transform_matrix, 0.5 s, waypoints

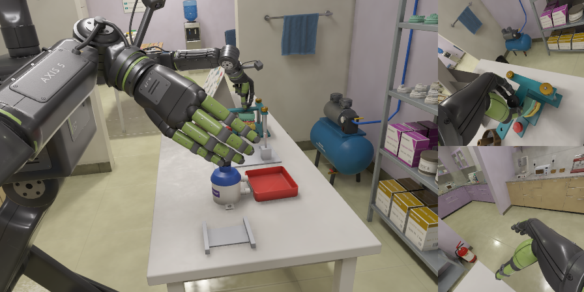R 418 -344 328, 73 18 -66, 24 -97 0, 96, tips 15 -12 123, 21 106 124, 4 106 125, -13 107 122, -28 104 102. L 593 428 119, -1 1 -100, -58 -82 0, 32, tips 22 -22 124, 21 -70 125, -1 -66 125, -10 -41 60, -21 -40 54. Base. Camera 355 -784 497, 9 91 -41, 99 -13 -6
right matrix: 0.636 0.244 0.732 0.418 0.160 -0.970 0.185 -0.344 0.755 0.000 -0.656 0.328; gripper: 0.096; thumb: 0.015 -0.012 0.123; index: 0.021 0.106 0.124; middle: 0.004 0.106 0.125; ring: -0.013 0.107 0.122; little: -0.028 0.104 0.102
left matrix: 0.816 -0.578 -0.011 0.593 -0.578 -0.816 0.007 0.428 -0.013 0.000 -1.000 0.119; gripper: 0.032; thumb: 0.022 -0.022 0.124; index: 0.021 -0.070 0.125; middle: -0.001 -0.066 0.125; ring: -0.010 -0.041 0.060; little: -0.021 -0.040 0.054
base: 0.000 0.000 0.000

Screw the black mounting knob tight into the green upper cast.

right matrix: 0.635 0.244 0.733 0.418 0.159 -0.970 0.185 -0.344 0.756 -0.001 -0.655 0.328
left matrix: 0.816 -0.578 -0.011 0.593 -0.578 -0.816 0.007 0.427 -0.013 0.000 -1.000 0.119; gripper: 0.009; thumb: 0.017 -0.036 0.122; index: 0.018 -0.059 0.124; middle: 0.003 -0.057 0.123; ring: -0.010 -0.041 0.061; little: -0.021 -0.040 0.055
